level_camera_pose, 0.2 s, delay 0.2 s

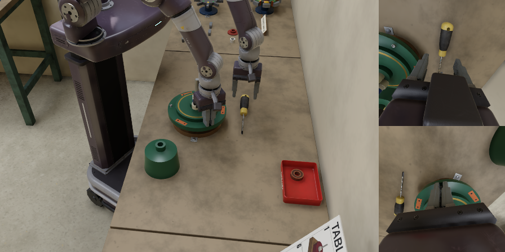R 59 867 981, 0 100 0, -92 0 -40, 8. L 194 851 1111, 0 100 1, 98 0 -18, 64. Base. Camera 944, -1 67 74, 100 1 0
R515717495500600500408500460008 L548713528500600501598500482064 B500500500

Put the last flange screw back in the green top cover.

R514717495500600500408500460000
